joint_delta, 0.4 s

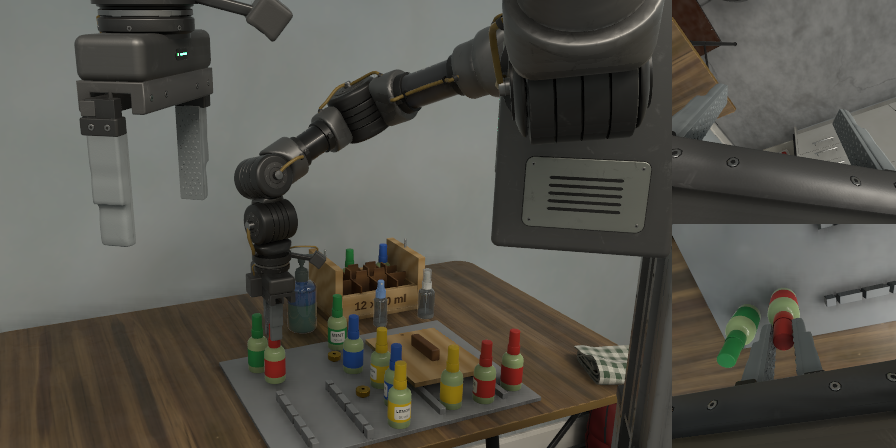R joints 69 29 -101 81 -66 -15 104, 513 -242 865, 0 0 -100, -61 80 0, 19. L joints -7 135 11 125 -61 36 142, 368 445 1300, 0 0 -100, 0 100 0, 110. Torso joints 893. Base. Camera 127 914 1441, 22 -93 -29, -97 -23 0

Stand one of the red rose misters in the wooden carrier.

R591526489606441543587494 L500499500500500499500500 B500500500
